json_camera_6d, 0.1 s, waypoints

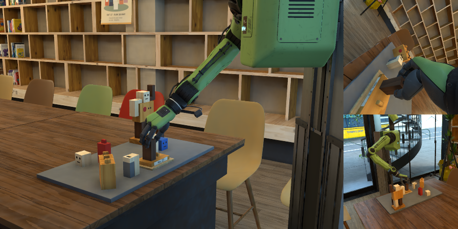R -78 99 1307, -41 83 38, -59 7 -80, 30, tips 14 22 125, 24 66 126, 7 68 125, -10 43 55. Base. Camera 470, 0 -98 -21
{"arm": {"position": [-0.078, 0.099, 1.307], "rotation": [0.691, 0.557, -0.462, -0.594, 0.073, -0.801], "gripper": 0.030, "thumb": [0.014, 0.022, 0.125], "index": [0.024, 0.066, 0.126], "middle": [0.007, 0.068, 0.125], "ring": [-0.010, 0.043, 0.055]}, "base": [0.000, 0.000, 0.000]}

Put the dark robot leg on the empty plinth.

{"arm": {"position": [-0.078, 0.099, 1.307], "rotation": [0.697, 0.551, -0.460, -0.587, 0.068, -0.807], "gripper": 0.054, "thumb": [0.014, 0.010, 0.125], "index": [0.024, 0.082, 0.126], "middle": [0.007, 0.082, 0.125], "ring": [-0.010, 0.042, 0.060]}, "base": [0.000, 0.000, 0.000]}
